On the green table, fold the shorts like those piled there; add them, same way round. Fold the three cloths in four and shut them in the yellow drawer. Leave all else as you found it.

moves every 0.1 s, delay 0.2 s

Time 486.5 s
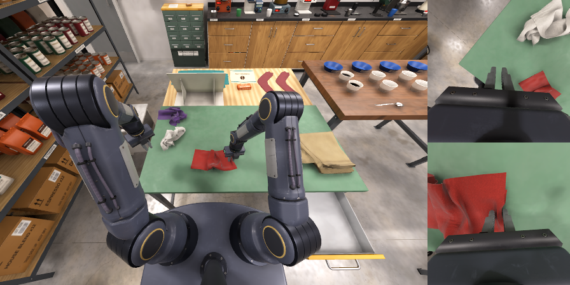C555 R526699354493600499598507520014e545570324 L415657348500600500575500566012e441544297 E500555

R499502498499500502500
R499502498
R498502498500500501500
hold
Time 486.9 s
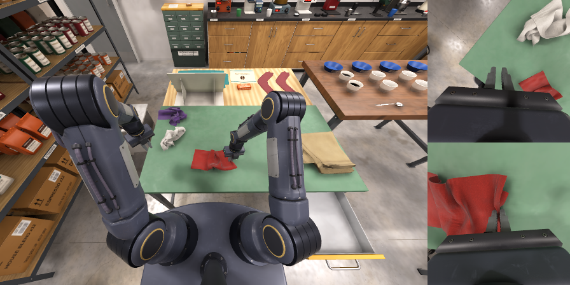C555 R525699353490599498598510520006e547570324 L415657348500600500575500566012e441544297 E500555

R500503498500500501490
hold
R500502499
hold
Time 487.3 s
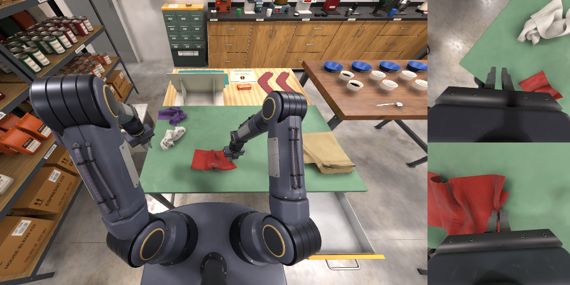C555 R524699353489599498597511520005e548570324 L416657348500600500575500566012e441544297 E500555

hold
hold
R499487499501500494500
R497474498502500489500
R493467497501500491500
